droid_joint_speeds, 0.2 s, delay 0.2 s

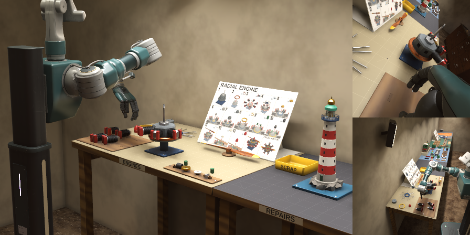R joints 106 5 -116 86 -73 105 1, 490 -8 914, 3 -2 -100, -29 -96 1, 46, tips 15 16 124, 23 77 125, 6 77 125, -10 40 66, -22 39 59. Torso joints 639. Base. Camera -1348 -1455 1433, 82 53 -22, 55 -84 0

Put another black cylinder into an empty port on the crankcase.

[0.00, 0.00, 0.00, 0.00, 0.00, 0.00, 0.01, 0.52, 0.000, 0.000, 0.000, 0.000, 0.000, 0.000, 0.000, 0.000, 0.000, 0.000, 0.000, 0.000, 0.000, 0.000, 0.000, 0.000, 0.008, -0.005, 0.03]
